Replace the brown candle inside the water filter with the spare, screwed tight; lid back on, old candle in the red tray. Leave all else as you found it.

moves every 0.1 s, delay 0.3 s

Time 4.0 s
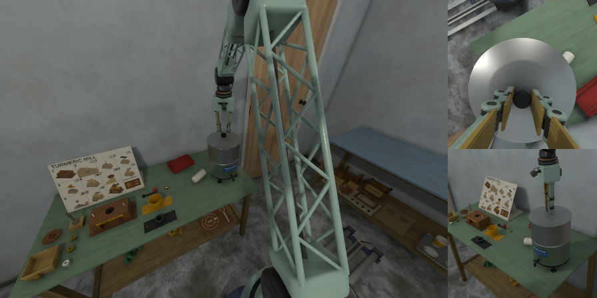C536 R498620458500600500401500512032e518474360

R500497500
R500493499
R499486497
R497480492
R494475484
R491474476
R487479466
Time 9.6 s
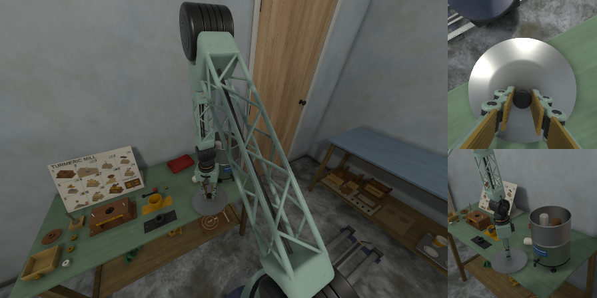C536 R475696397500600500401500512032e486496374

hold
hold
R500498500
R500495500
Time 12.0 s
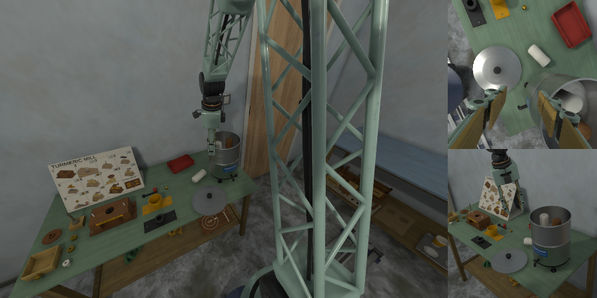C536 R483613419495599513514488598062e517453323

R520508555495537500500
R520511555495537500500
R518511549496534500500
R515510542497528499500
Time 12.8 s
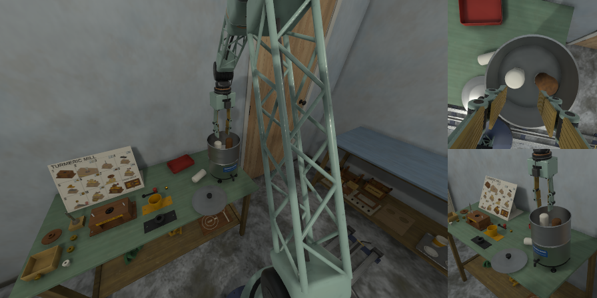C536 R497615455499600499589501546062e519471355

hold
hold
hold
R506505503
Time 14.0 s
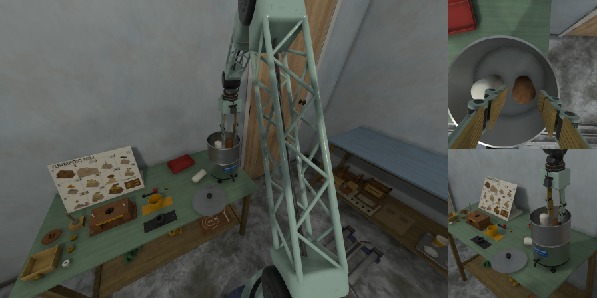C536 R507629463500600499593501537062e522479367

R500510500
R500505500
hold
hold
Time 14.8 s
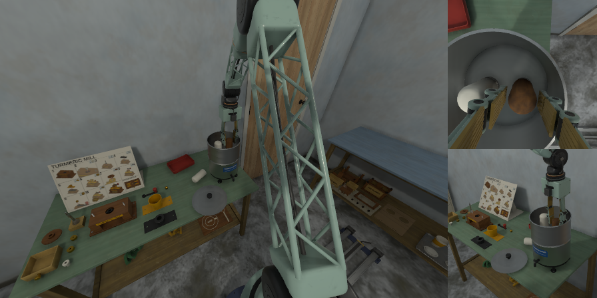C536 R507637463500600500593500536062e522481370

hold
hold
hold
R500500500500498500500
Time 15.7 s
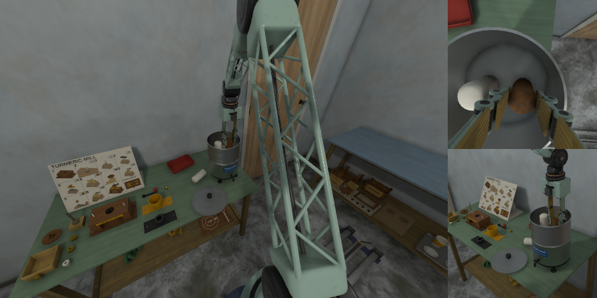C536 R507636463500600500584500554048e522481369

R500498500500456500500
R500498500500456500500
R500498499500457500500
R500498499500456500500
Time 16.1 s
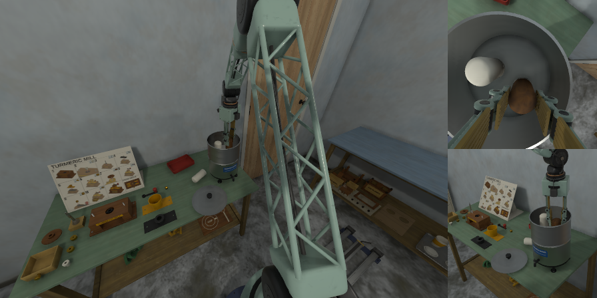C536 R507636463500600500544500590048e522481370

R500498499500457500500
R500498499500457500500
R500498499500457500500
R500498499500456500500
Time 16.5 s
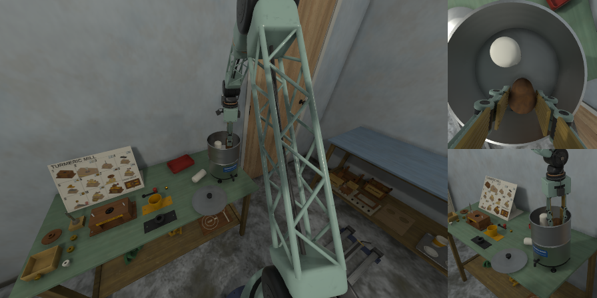C536 R507636463500600500484500599048e522481370

R500498499500456500500
R500498499500457500500
R500498499500457500500
R500498498500456500500
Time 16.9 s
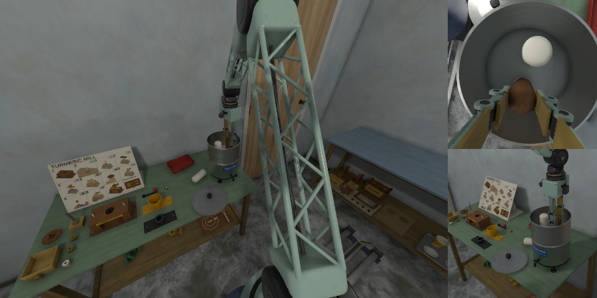C536 R507636463500600500429500570048e522481370

R500498498500456500500
R500498498500457500500
R500498498500457500500
R500498498500457500500
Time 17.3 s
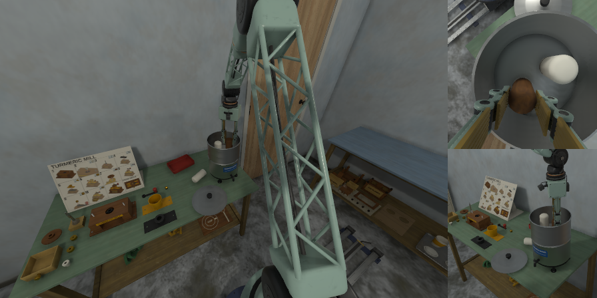C536 R507636463500600500401500515048e522481369

R500498498500457500500
R501498499499456500500
R501498499499456499500
R501498499500457499500
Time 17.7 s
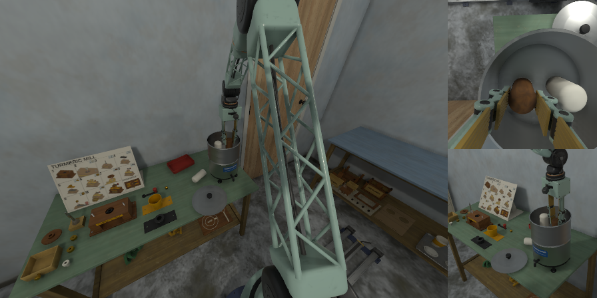C536 R507636463500600501414500448048e522481369

R501498499500457500500
R501498499500457500500
R501498499500456499500
R501498499500457499500
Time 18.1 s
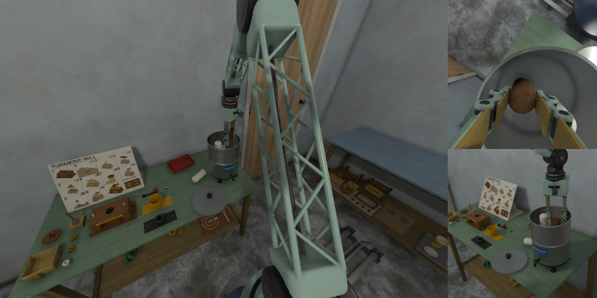C536 R507636463499600500461500408048e522481369

R501498499500457499500
R501498499500456499500
R501498499500456499500
R501498499500457500500
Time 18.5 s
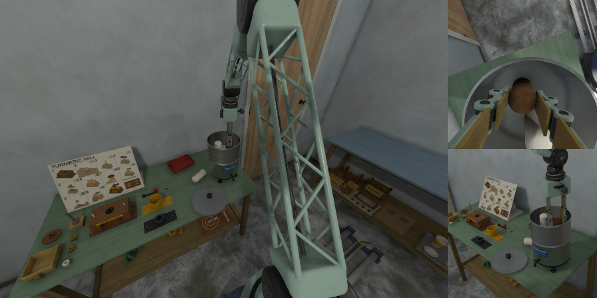C536 R507636463500600500514500401048e522481369

R501498500500457500500
R501498500500456500500
R501498500500456500500
R501498500500458500500
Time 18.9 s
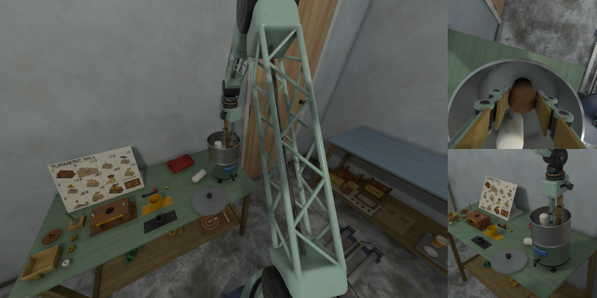C536 R507636463500600500570500428048e522481369

R501498500500464500500
R500498500500471500500
R500498500500483500500
hold
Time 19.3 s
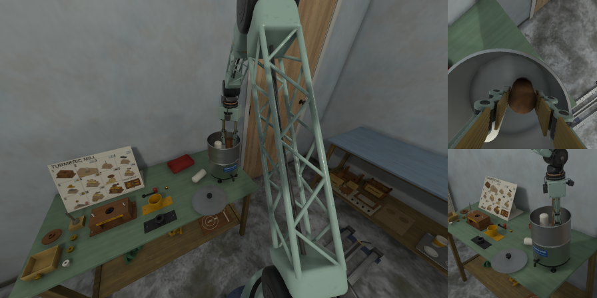C536 R507636463500600500599500484048e522481369

hold
hold
R500500500500500500500
hold
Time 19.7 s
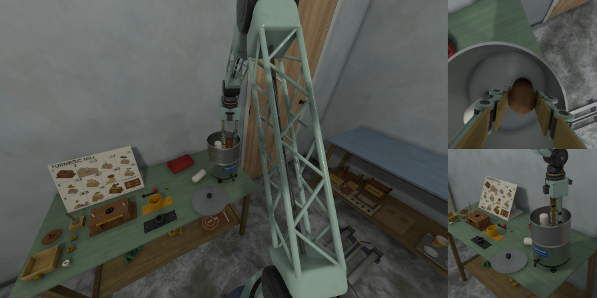C536 R507636463500600500600500495048e522481369

hold
hold
R500500500500500500513
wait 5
R500500500500504500500
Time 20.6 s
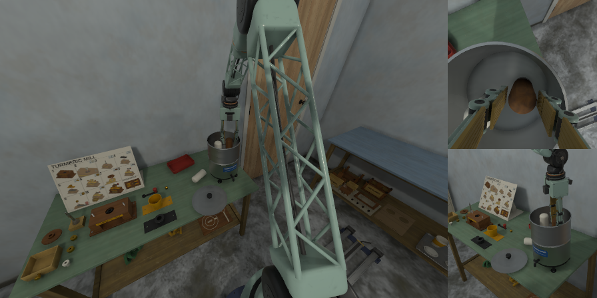C536 R507636463500600500600500495061e522481369

R500499500500514500500
R500498500500526500500
R500499500500535500500
R500500500500541500500
R500500500500543500500
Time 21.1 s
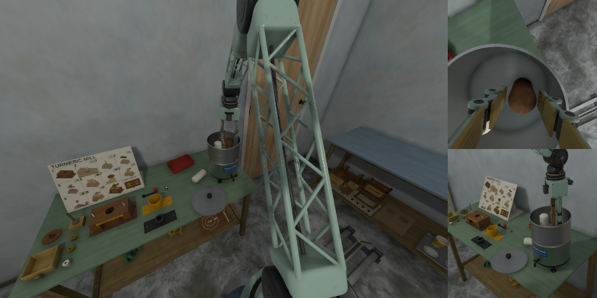C536 R507636463500600500595500470061e522481369

R500500500500544500500
R500500500500544500500
R500501500500544500500
R500500500500543500500
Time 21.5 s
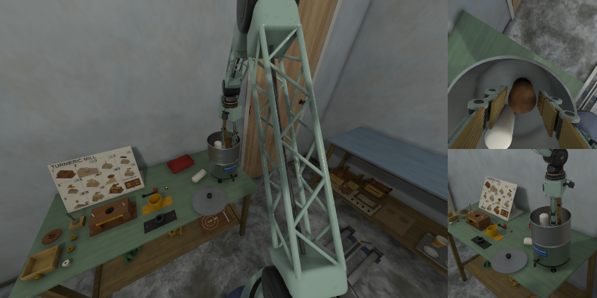C536 R507636463500600500566500425061e522481369

R500500500500543500500
R500500500500544500500
R500500500500544500500
R500500500500543500500
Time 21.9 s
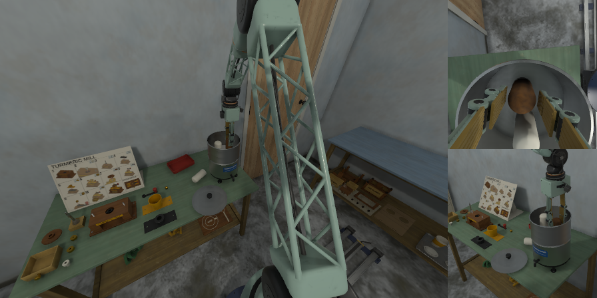C536 R507636463500600500510500400061e522481369

R500500500500543500500
R500500500500543500500
R500500500500543500500
R500500500500543500500
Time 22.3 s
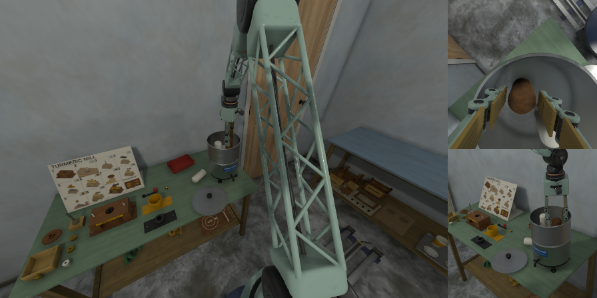C536 R507636463500600500443500418061e522481369

R500500500500544500500
R500500500500544500500
R500500500500543500500
R500500500500543500500
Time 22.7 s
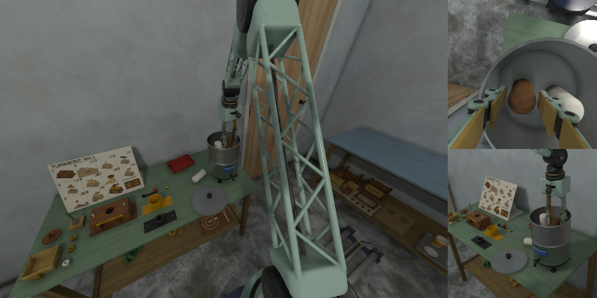C536 R507636463500600500408500460061e522481369

R500500500500543500500
R500501500500543501500
R500501500500543501500
R500500500500543500500
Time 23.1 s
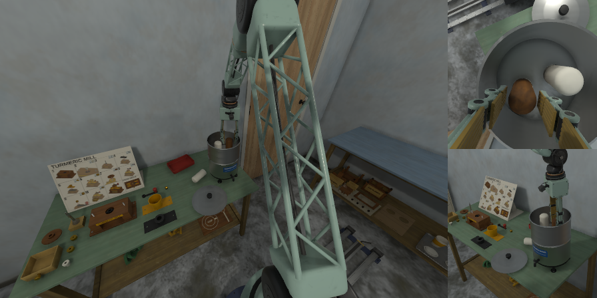C536 R507636463501600500402501521061e522481369

R500500500500544500500
R500500500500544500500
R501500500500543500500
R500500500500543500500
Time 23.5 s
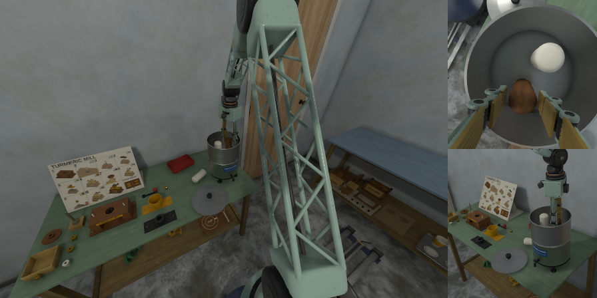C536 R507636463500600500433500574061e522481369

R500500500500543500500
R500500500500543500500
R500500500500543500500
R500500500500544500500
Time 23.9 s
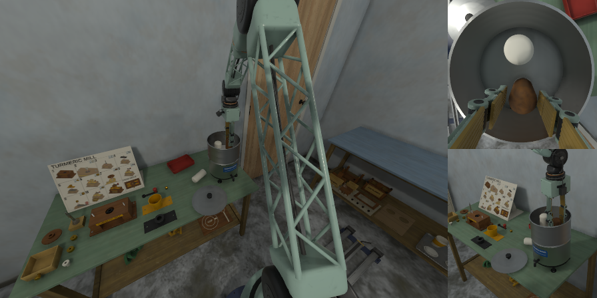C536 R507636463500600500489500599061e522481369

R500500500500544500500
R500500500500543500500
R500500500500543500500
R500500500501540500500
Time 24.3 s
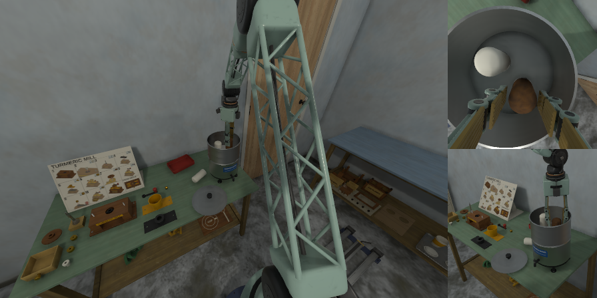C536 R507636463500600500550500587061e522481369

R500500500501535500500
R500500500500525500500
R500500500500513500500
hold
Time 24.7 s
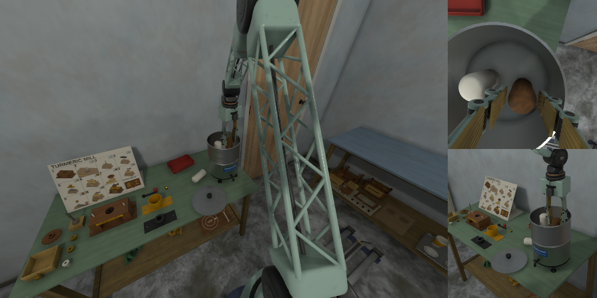C536 R507636463500600501591500542061e522481369

R500500499500500500500
hold
R500500501500500500477
hold
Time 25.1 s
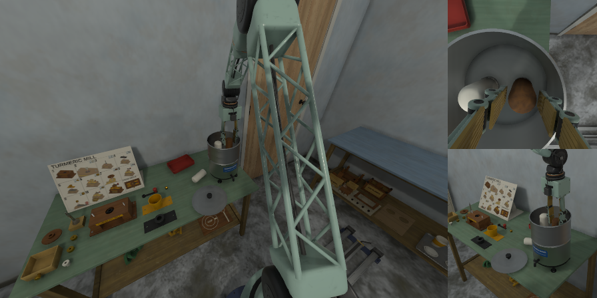C536 R507636463500600500594500535061e522481369

R500500500
hold
hold
R500500500
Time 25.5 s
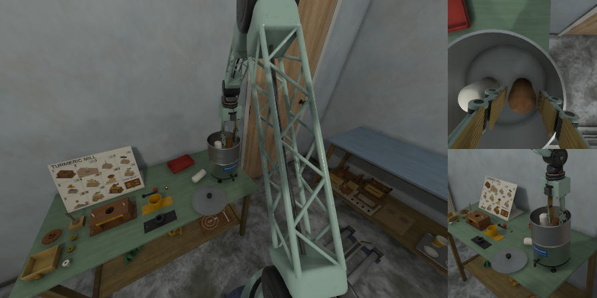C536 R507636463500600500594500535049e522481369

R500500500500496500500
R500500500500486500500
R500499500500474500500
R500499500500464500500
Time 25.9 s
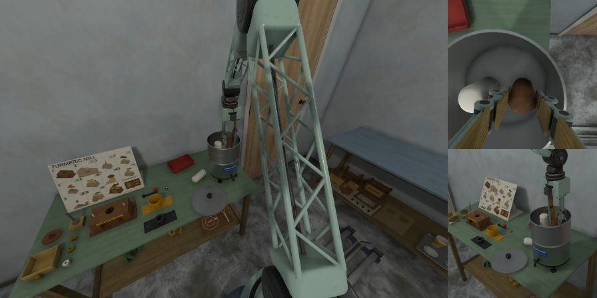C536 R507636463500600500593500537048e522481369

R500499500500459500500
R500498500500457500500
R500498500500457500500
R500498500500457500500
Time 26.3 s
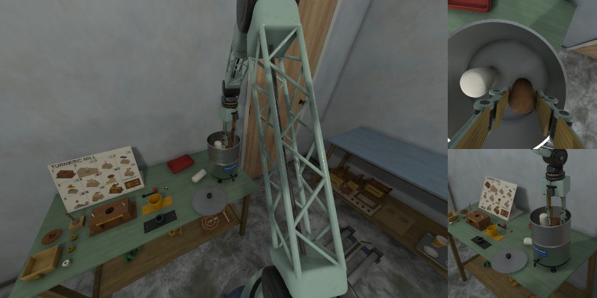C536 R507636463500600500560500580048e522481369

R500498500500456500500
R499498499500456500500
R499498499500457499500
R499498499500457499500
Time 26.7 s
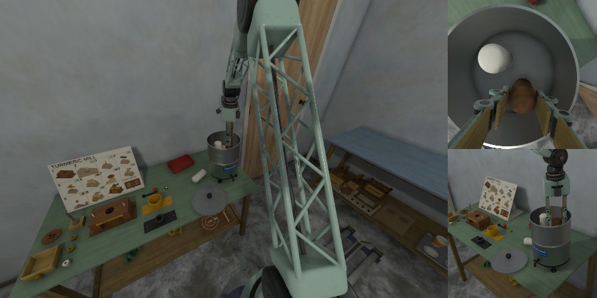C536 R507636463500600500510500600048e522481369

R500498499500457500500
R500498499499456500500
R500498499499456500500
R500498499500456500500
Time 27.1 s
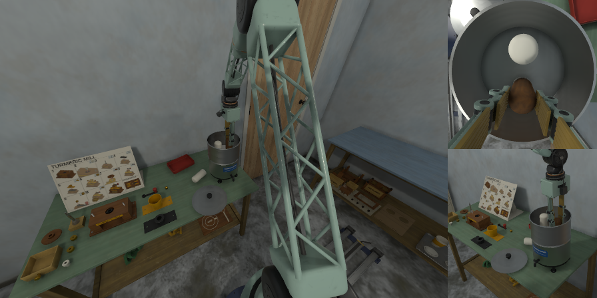C536 R507636463500600501450500587048e522481369

R500498499500457500500
R500498498500457500500
R500498498500456500500
R500498498500456499500
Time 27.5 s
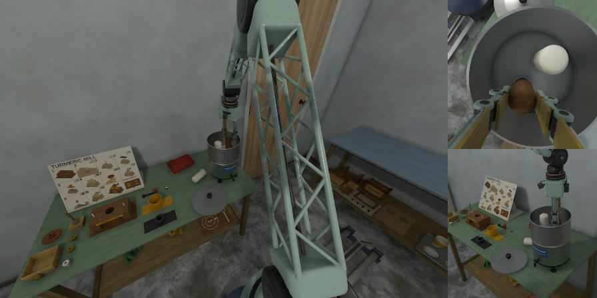C536 R507636463500600500409500541048e522481369

R500498498499456499500
R500498498499457499500
R500498498499457499500
R501498498500456499500
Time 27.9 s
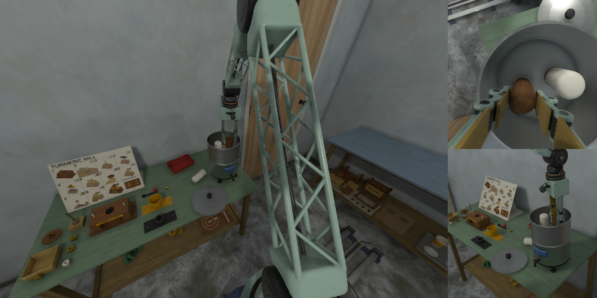C536 R507636463500600500404500472048e522481369

R501498498500456499500
R501498498500457499500
R501498499500457499500
R501498499500456499500
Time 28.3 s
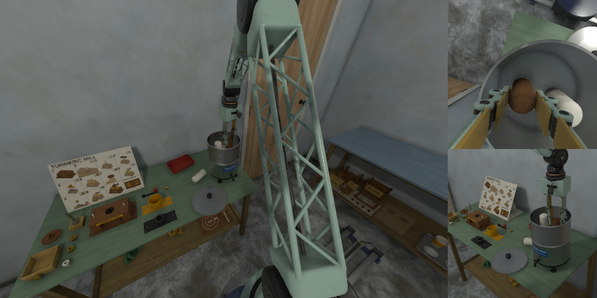C536 R507636463499600500433500426048e522481369

R501498499500456499500
R501498499500457499500
R501498499501457500500
R501498499501456500500
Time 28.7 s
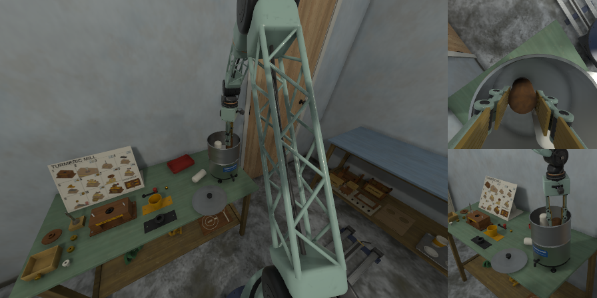C536 R507636463500600500497500400048e522481369

R501498499500456500500
R501498499501456500500
R501498499501457500500
R501498500501457500500
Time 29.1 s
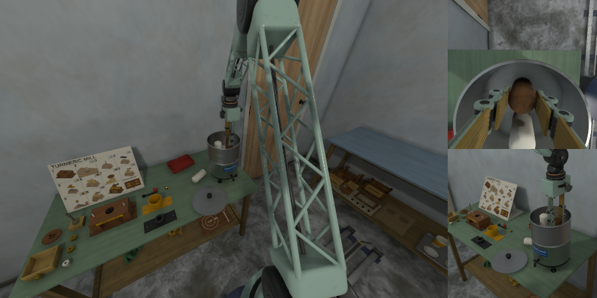C536 R507636463500600499549500413048e522481369

R501498500501456500500
R501498500500459500500
R501498500500465500500
R500498500500475500500
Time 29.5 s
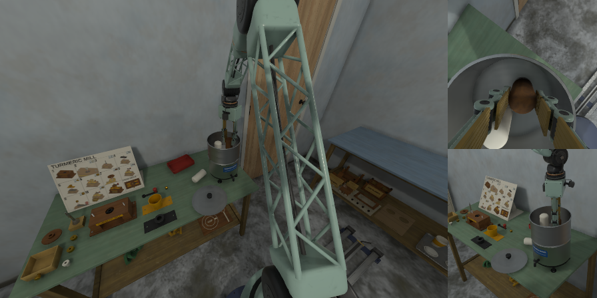C536 R507636463500600500591500458048e522481369

R500498500500487500500
hold
hold
R500500500
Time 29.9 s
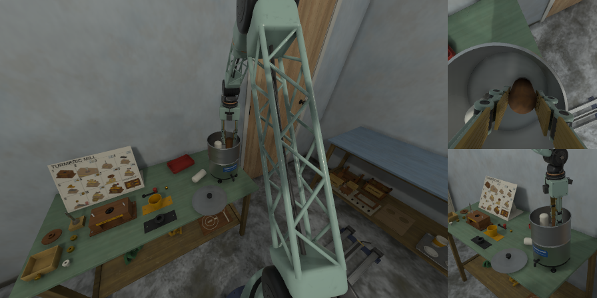C536 R507636463500600500600500494048e522481369

hold
hold
hold
R500500500500500500513
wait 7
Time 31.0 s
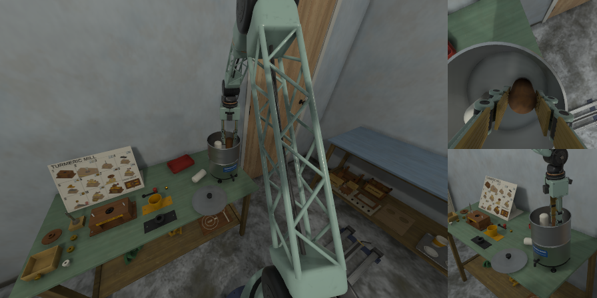C536 R507636463500600500600500495055e522481369

hold
R500499500500506500500
R500498500500517500500
R500498500500529500500
R501499500500538500500
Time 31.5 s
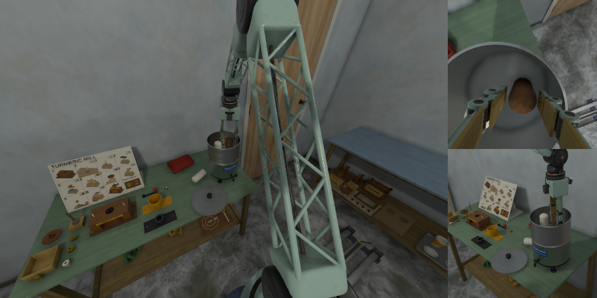C536 R507636463500600500600500492061e522481369

R500501500500542500500
R500501500500544500500
R500500500500543500500
R500500500500543500500
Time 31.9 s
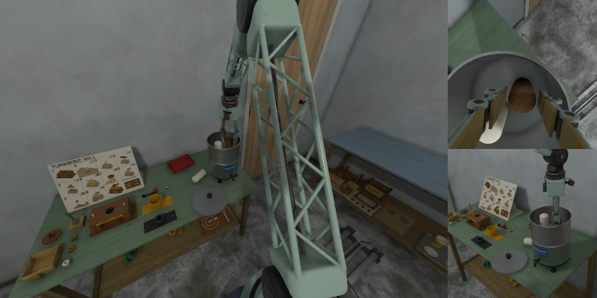C536 R507635463500600500584500445061e522481369

R500500500501543500500
R500501500500544500500
R500500500500543500500
R500500500500543500500
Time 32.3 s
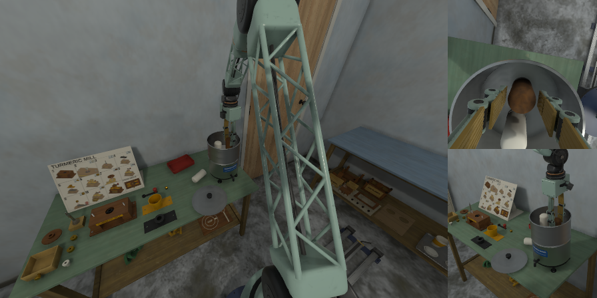C536 R507635463500600500536500407061e522481369

R500500500500543500500
R500500500500543500500
R500500500500544500500
R500500500500543500500
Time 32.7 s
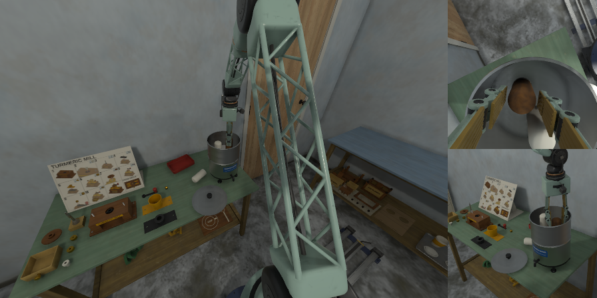C536 R507635463500600500475500403062e522481369

R500500500500543500500
R500501500500543500500
R500500500500544500500
R500499500500543500500
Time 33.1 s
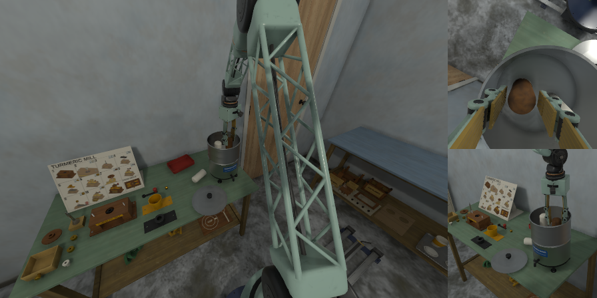C536 R507635463500600500423500436061e522481369

R500500500500543500500
R500501500500543500500
R500501500500544500500
R500500500500543500500
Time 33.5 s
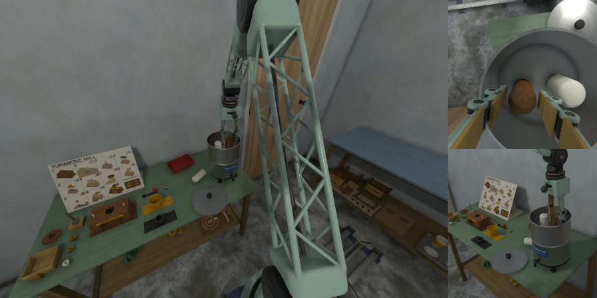C536 R507635463500600500400500502061e522481369

R500500500500543500500
R500500500500543500500
R500500500500543501500
R500500500500544500500
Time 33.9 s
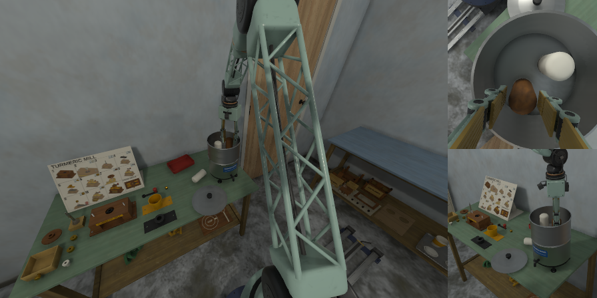C536 R507635463500600500415500553061e522481369

R500500500500544500500
R499501500500543500500
R500500500500543500500
R500499500500543500500
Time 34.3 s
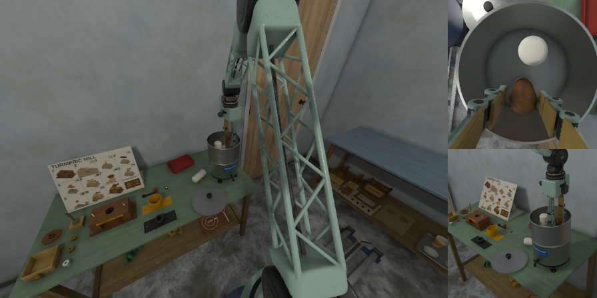C536 R507636463500600500463500593062e522481369

R500500500500544500500
R500501500500543500500
R500501500501543500500
R500500500500543500500
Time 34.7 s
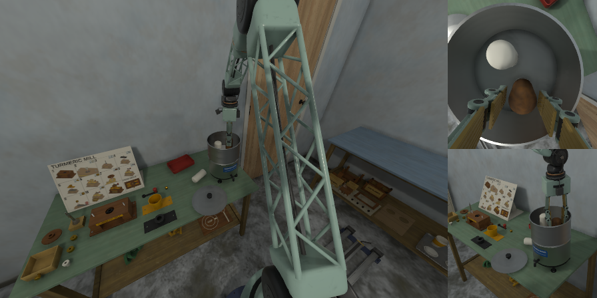C536 R507636463500600500532500595061e522481369

R500499500500544500500
R500500501500540500500
R500501500500533500500
R500500500500521500500
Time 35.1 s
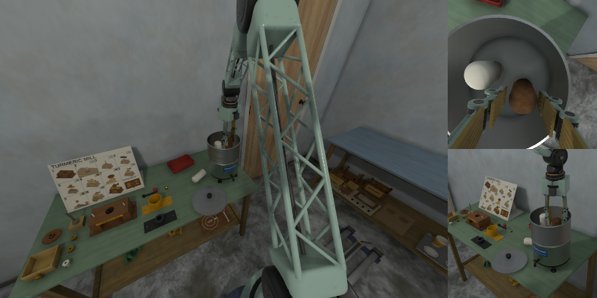C536 R507636463500600500576500565062e522481369

R500500500500509500500
R500500500500502500500
hold
R500500500500500500476
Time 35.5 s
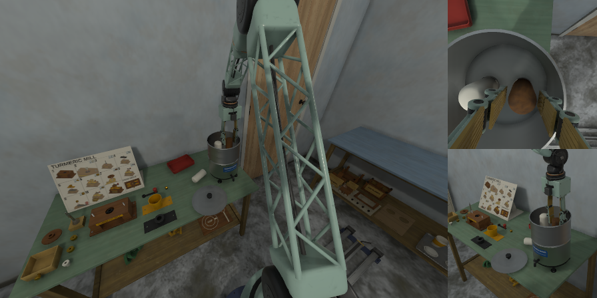C536 R507636463500600500593500536061e522481369

hold
hold
hold
hold
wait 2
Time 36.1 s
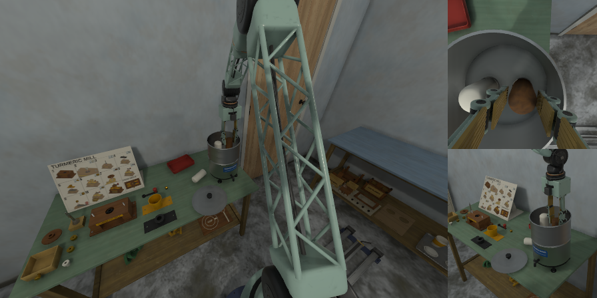C536 R507636463500600500593500536049e522481369

R500500500500493500500
R500499500500482500500
R500499500500471500500
R500499500500463500500
